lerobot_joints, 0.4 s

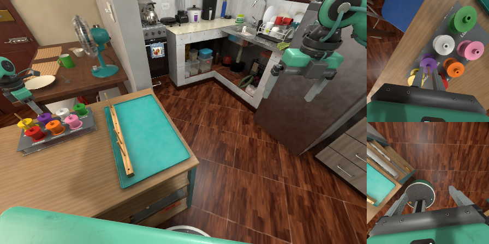R joints 115 51 -93 108 -70 101 -121, 522 -247 325, 0 0 -100, 0 -100 0, 110. L joints 85 74 -84 58 89 -90 -44, 549 753 126, -1 -1 -100, -46 -89 1, 24. Torso joints 566. Base. Camera 134 12 578, 68 9 -72, 13 -99 0
{"right_j1.pos": 115.0, "right_j2.pos": 50.9, "right_j3.pos": -92.7, "right_j4.pos": 108.0, "right_j5.pos": -69.7, "right_j6.pos": 100.8, "right_j7.pos": -121.3, "right_grip.pos": 100, "left_j1.pos": 85.1, "left_j2.pos": 74.3, "left_j3.pos": -84.3, "left_j4.pos": 58.0, "left_j5.pos": 88.6, "left_j6.pos": -90.5, "left_j7.pos": -43.7, "left_grip.pos": 22, "t1.pos": 566.0, "forward.pos": 0.0, "left.pos": 0.0, "turn_left.pos": 0.0}

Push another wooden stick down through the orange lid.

{"right_j1.pos": 115.0, "right_j2.pos": 50.9, "right_j3.pos": -92.8, "right_j4.pos": 108.0, "right_j5.pos": -69.8, "right_j6.pos": 100.8, "right_j7.pos": -121.3, "right_grip.pos": 100, "left_j1.pos": 92.4, "left_j2.pos": 76.5, "left_j3.pos": -84.1, "left_j4.pos": 65.0, "left_j5.pos": 87.3, "left_j6.pos": -98.0, "left_j7.pos": -38.9, "left_grip.pos": 22, "t1.pos": 566.6, "forward.pos": 0.1, "left.pos": 0.0, "turn_left.pos": 0.0}
